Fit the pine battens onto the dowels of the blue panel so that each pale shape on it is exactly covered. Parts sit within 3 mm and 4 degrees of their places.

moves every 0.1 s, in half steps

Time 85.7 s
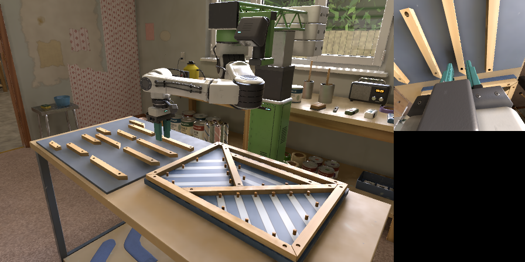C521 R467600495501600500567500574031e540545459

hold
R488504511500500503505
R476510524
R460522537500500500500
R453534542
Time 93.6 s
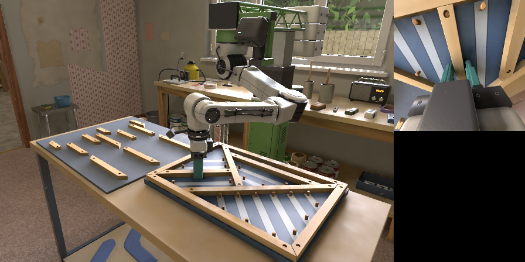C521 R501613446500600500505500400031e580560472

R499480502
R499458504500504500500e501472493
R495444522500528500500e502462491
R491444539500556500500e503462493
R486462553500580500500e498472493
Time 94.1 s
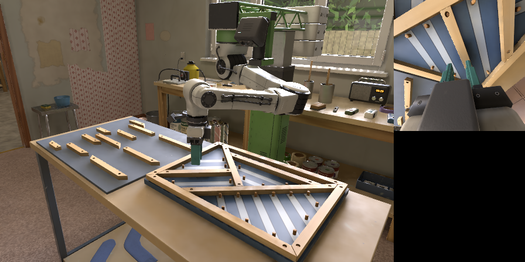C521 R500602451500600500478500402031e580553470

R486482558500592500500e498484496
R486494558500596500500e495490496
R487498554500596500500e495492496
R488500550500596500500e495494496
R490500548501596498500e489494494
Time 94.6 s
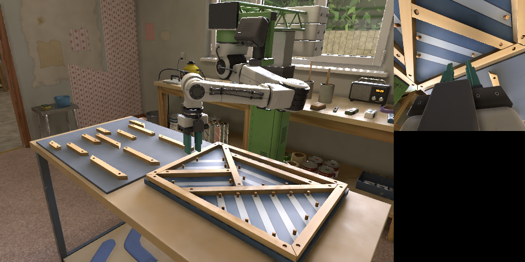C521 R497600465500600499411499454031e579550469

R488500547501596498500e491492492
R489500545502596501500e487490494
R489498545502596501500
R489498545500598500500e482504493
R491500544500598500500e479508494
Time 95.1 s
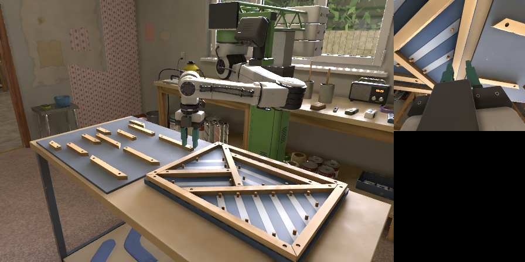C521 R494600478500600500409500541031e576549467

R491500544500596500500
R489498545500596500500
R488498547500596500500
R488500547500596500500
R490500548500596500500
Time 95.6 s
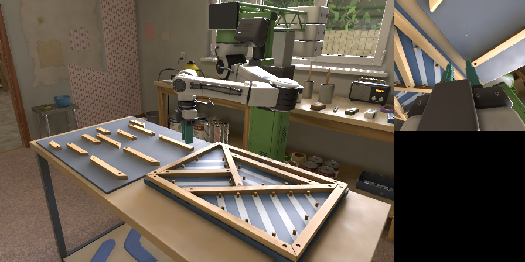C521 R491600490500600500473500596031e570549465

R488500550500598500500
R487500554500596500500
R486500558500594500500
R487498561500590500500
R487498554500572500500
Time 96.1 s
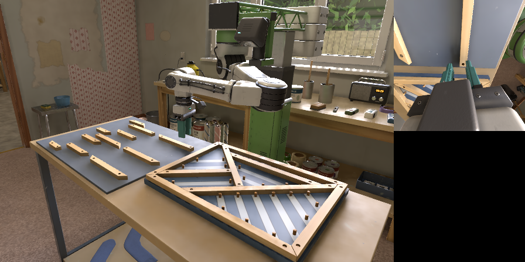C521 R487600504500600500554500584031e559548461

R489500542500548500500
R494500523500524500500
hold
hold
hold
R490506510500500500505
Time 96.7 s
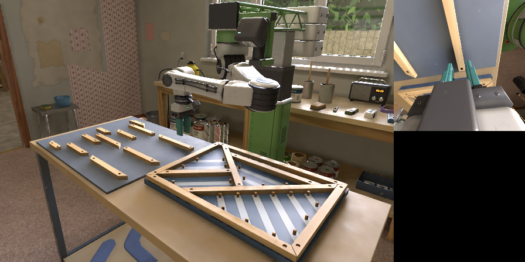C521 R486600509500600500567500574031e553548460

R478512521
R465524531
R461536536
R466548529
R478552521
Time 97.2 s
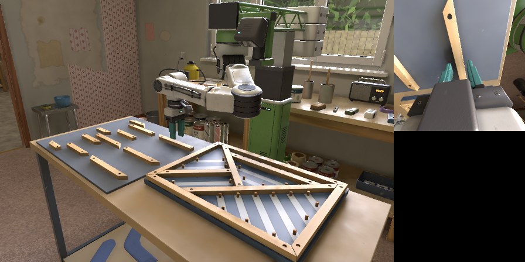C521 R479607515500600500567500574036e539554460

R490544510
R497530503
R502516501
hold
hold
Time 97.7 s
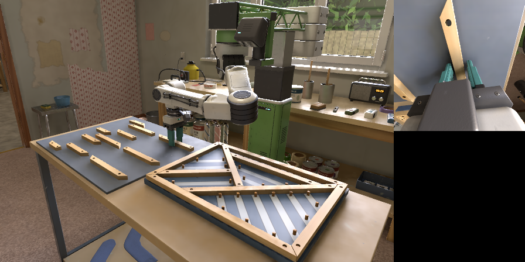C521 R477615517500600500567500574036e538559461

hold
R500498500500500500464
hold
hold
hold
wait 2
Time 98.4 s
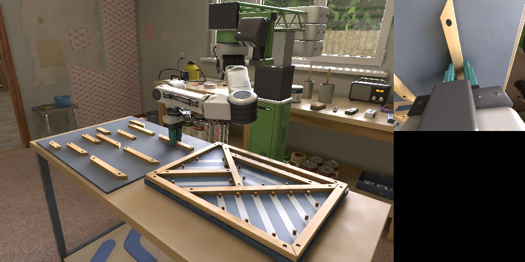C521 R477615517500600500567500574023e538559461

hold
hold
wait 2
R500478500
R501456496
R507434475500496500500e520452491
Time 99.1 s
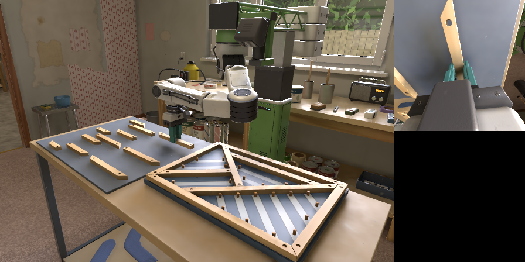C521 R477611517500600500567501574021e537556460

R516428449500490500500
R528448414500480500500
R538478386501470498500
R543494373501462498500
R542498372500458500500
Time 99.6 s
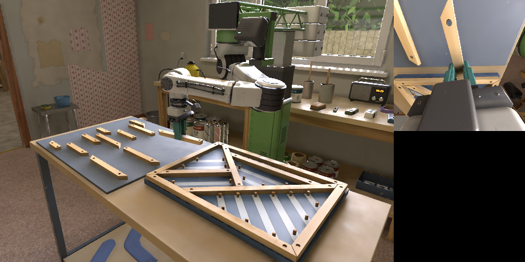C521 R485600493500600501550499587021e561548462

R542500372499456502500e584508529
R542500372497456500500
R542500372498456499500
R542500372498458499500
R542502372498462499500
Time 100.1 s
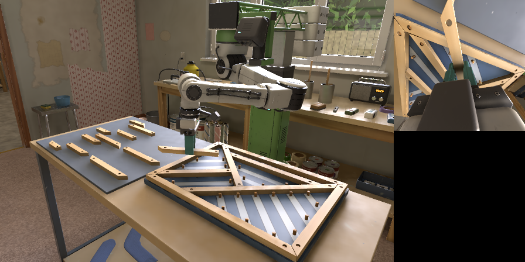C521 R496600459500600501512499599021e577549468

R539504378497468500500e513492506
R535510392499478502500e504490501
R527516412499488502500e498498499
R517526444
R506528474498500499500
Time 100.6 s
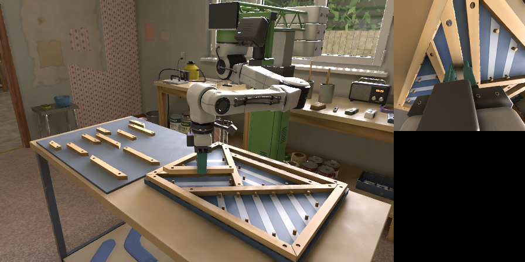C521 R504604434499600501494499600021e579549469

R499520492
R498508499
hold
hold
R499502502
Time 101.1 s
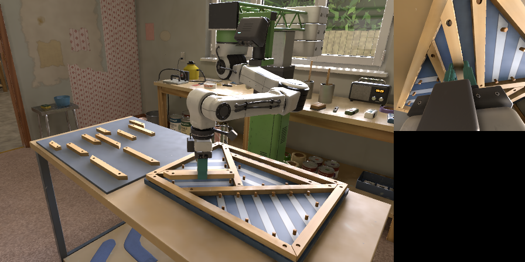C521 R505607433500600500495500600021e579550469

R499504502
R499506502
R499508502
R500512500
R500512500
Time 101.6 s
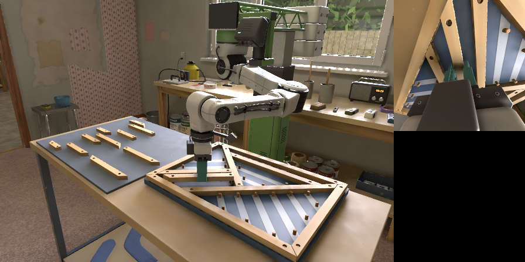C521 R504609433500600500495500600021e578552469

R500512500
R502514501
R503514500
R500512500
R500506500
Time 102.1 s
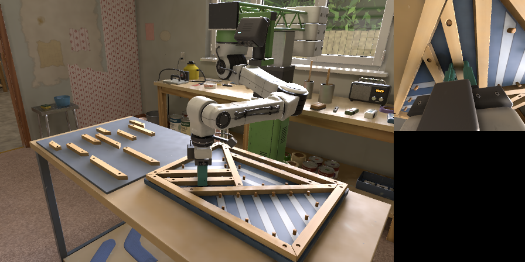C521 R505612433500600500495500600021e579554469

hold
hold
R500502500500500500510
hold
hold
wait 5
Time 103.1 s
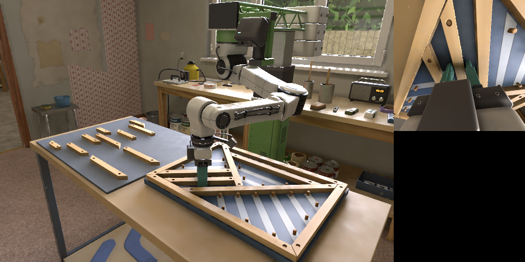C521 R505613433500600500495500600031e578554469

R499478502
R495458503500502500500
R470442509500508500500
R436442515500514500500
R403460525500524500500
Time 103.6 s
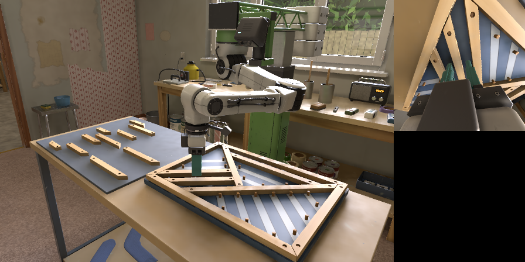C521 R498602434500600500500500600031e574549466

R381484530500534500500
R370498534500542500500
R369500536500544500500
R370500534499546502500
R370498534499546502500e382486490
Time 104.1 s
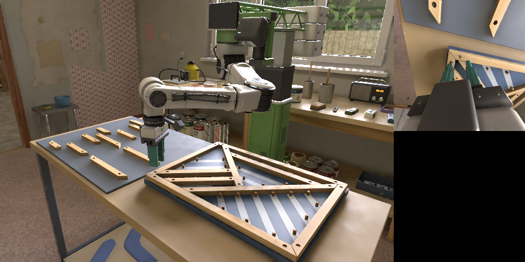C521 R465600443500600500536500593031e545548459

R371498532500542500500
R376498533500538500500
R389500529499532502500
R409500524499524502500
R433500516499514502500
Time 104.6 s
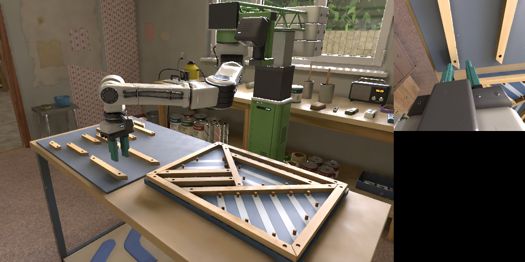C521 R437600450500600500563500578031e516546461

R454500512499508502500e458490510
R478498505
R493498502500502500500
hold
hold
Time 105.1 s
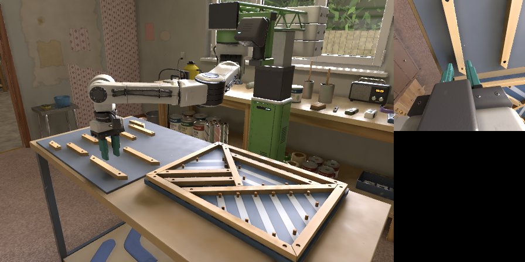C521 R428600452500600500567500574031e510544463

hold
hold
hold
R503500500
hold
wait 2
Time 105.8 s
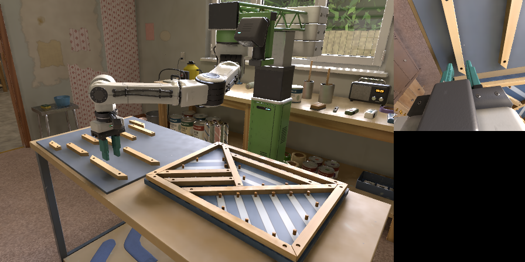C521 R429600452500600500567500574031e510545463

R486510514500500500505
R469524529
R459544539
R461558536
R474560523
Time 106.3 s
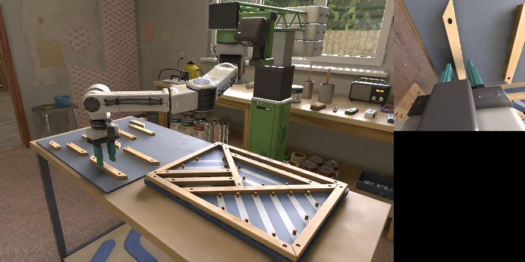C521 R421611460500600500567500574036e504549466

R491546508
R500526500
hold
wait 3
R500498500500500500464
hold
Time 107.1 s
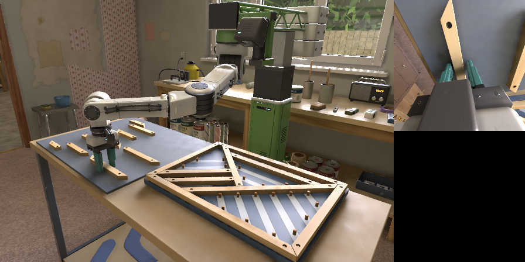C521 R420615460500600500567500574036e502553467

hold
hold
hold
hold
hold
hold
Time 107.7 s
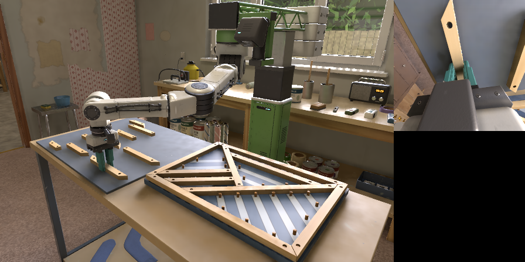C521 R420615460500600500567500574021e502553467

R500478500
R506454499e506470492
R528432497
R557428492
R594448488
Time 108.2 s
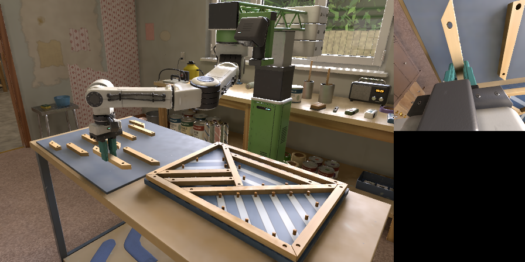C521 R426603459500600499567500574021e509547464

R622478485e622494470
R637496482
R637498482
R637500482
R639500484e633506510
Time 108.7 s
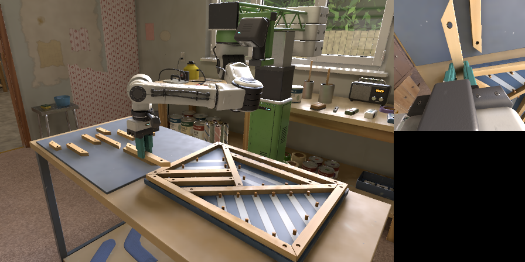C521 R460600455500600499567501574021e542548459

R639500484e636500519
R639500484e633500530
R637502482e630506540
R637500482e625504549
R637500482e619498557
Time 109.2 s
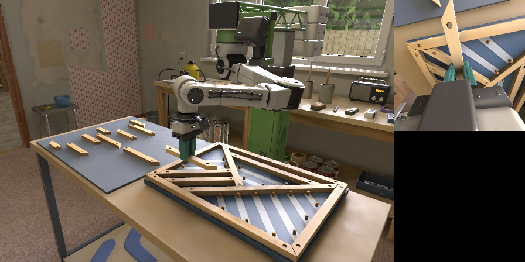C521 R496600450500600500567500574021e577549468

R637500482e611494563
R637500482
R636500484
R635500483
R632502483e575492576
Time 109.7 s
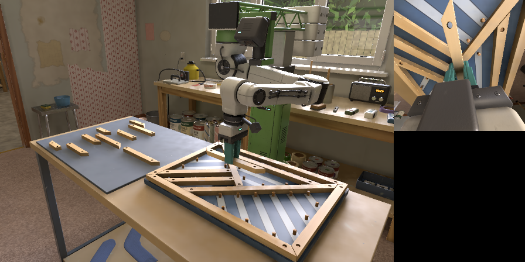C521 R533601446500600500567500574021e604548487

R617508486
R594516488
R559524491
R529528495
R511520499
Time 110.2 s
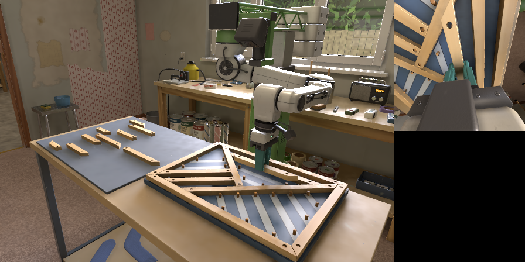C521 R553605443500600500567500574021e614550499

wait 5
R497498500
hold
hold
hold
R500502503
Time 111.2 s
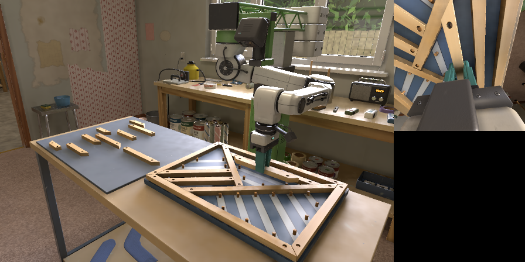C521 R554606443500600500567500574021e614550499

R500504503
R500508500
R500510500
R500512500
R500512500
